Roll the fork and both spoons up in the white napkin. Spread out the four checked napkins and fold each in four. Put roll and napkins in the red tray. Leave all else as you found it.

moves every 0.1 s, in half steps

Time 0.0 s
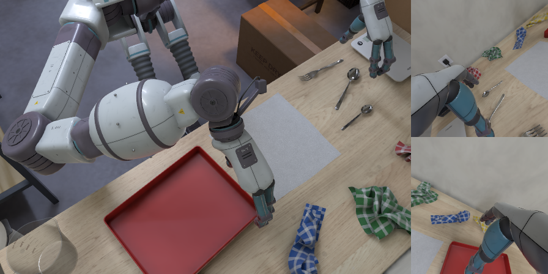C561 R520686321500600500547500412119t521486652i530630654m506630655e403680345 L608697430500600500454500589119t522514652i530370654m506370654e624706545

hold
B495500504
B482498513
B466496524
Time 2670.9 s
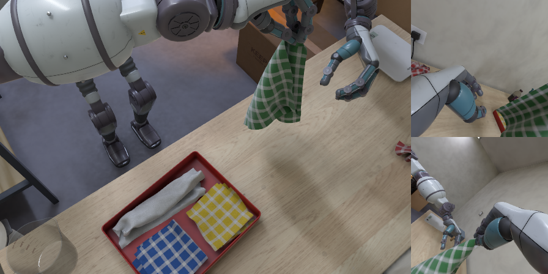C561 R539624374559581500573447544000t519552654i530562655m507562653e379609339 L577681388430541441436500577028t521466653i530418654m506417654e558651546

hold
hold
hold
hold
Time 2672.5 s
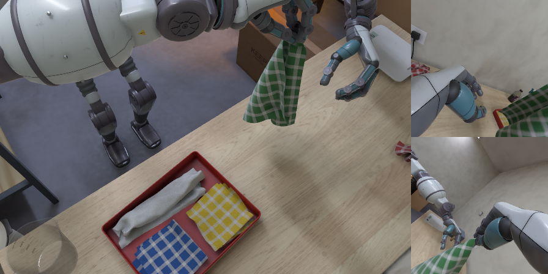C561 R539624374559581500573447544000t519552654i530562655m507562653e379609339 L577681388430541441436500577028t521466653i530418654m506417654e558651546

hold
hold
hold
hold
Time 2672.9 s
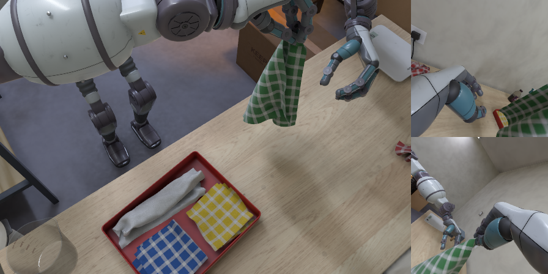C561 R539624374559581500573447544000t519552654i530562655m507562653e379609339 L577681388430541441436500577028t521466653i530418654m506417654e558651546

hold
hold
hold
hold
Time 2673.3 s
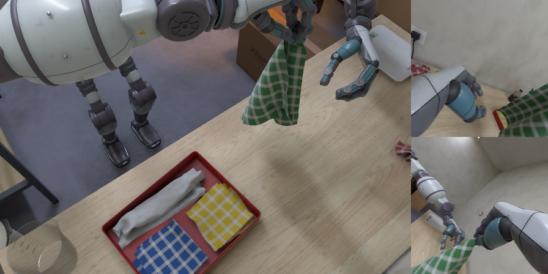C561 R539624374559581500573447544000t519552654i530562655m507562653e379609339 L577681388430541441436500577028t521466653i530418654m506417654e558651546

hold
hold
hold
hold
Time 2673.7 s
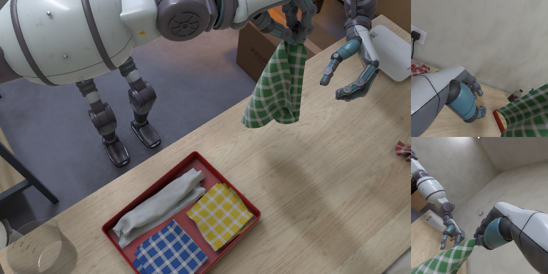C561 R539624374559581500573447544000t519552654i530562655m507562653e379609339 L577681388430541441436500577028t521466653i530418654m506417654e558651546

hold
hold
hold
hold
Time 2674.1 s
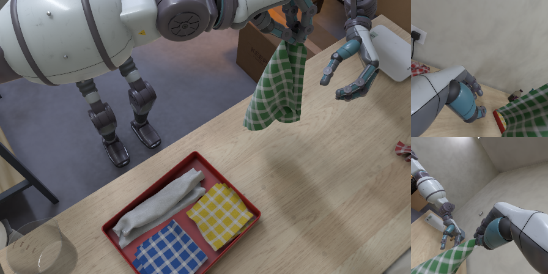C561 R539624374559581500573447544000t519552654i530562655m507562653e379609339 L577681388430541441436500577028t521466653i530418654m506417654e558651546

hold
hold
hold
hold
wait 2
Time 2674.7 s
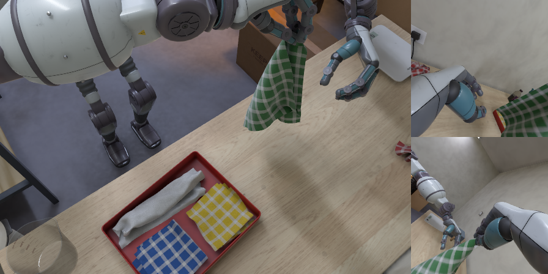C561 R539624374559581500573447544000t519552654i530562655m507562653e379609339 L577681388430541441436500577028t521466653i530418654m506417654e558651546

hold
hold
hold
hold
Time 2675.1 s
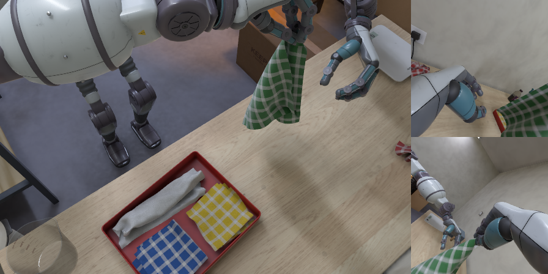C561 R539624374559581500573447544000t519552654i530562655m507562653e379609339 L577681388430541441436500577028t521466653i530418654m506417654e558651546

hold
hold
hold
hold
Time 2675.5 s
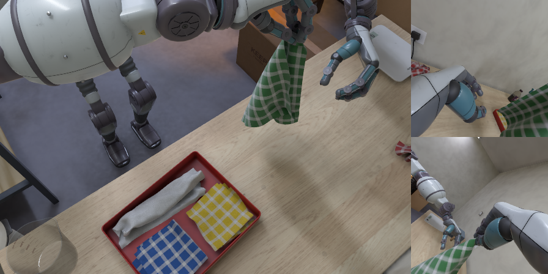C561 R539624374559581500573447544000t519552654i530562655m507562653e379609339 L577681388430541441436500577028t521466653i530418654m506417654e558651546

hold
hold
hold
hold
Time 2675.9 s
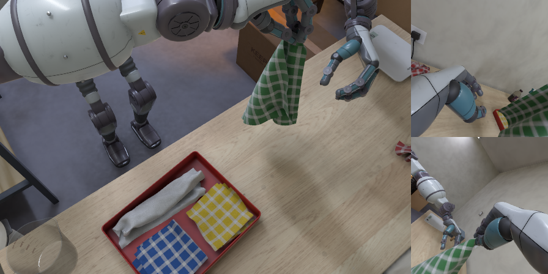C561 R539624374559581500573447544000t519552654i530562655m507562653e379609339 L577681388430541441436500577028t521466653i530418654m506417654e558651546

hold
hold
hold
hold
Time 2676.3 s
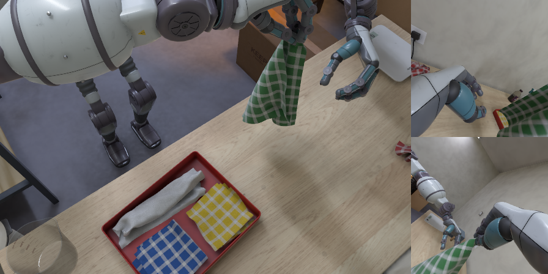C561 R539624374559581500573447544000t519552654i530562655m507562653e379609339 L577681388430541441436500577028t521466653i530418654m506417654e558651546

hold
hold
hold
hold
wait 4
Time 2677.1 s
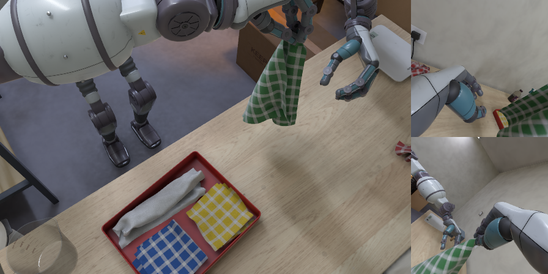C561 R539624374559581500573447544000t519552654i530562655m507562653e379609339 L577681388430541441436500577028t521466653i530418654m506417654e558651546

hold
hold
hold
hold
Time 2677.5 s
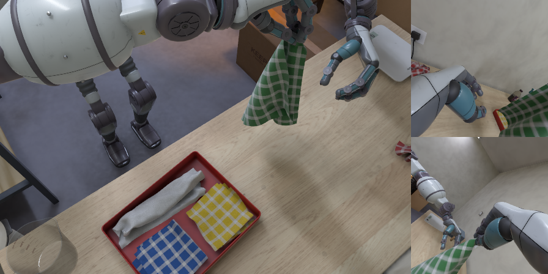C561 R539624374559581500573447544000t519552654i530562655m507562653e379609339 L577681388430541441436500577028t521466653i530418654m506417654e558651546

hold
hold
hold
hold
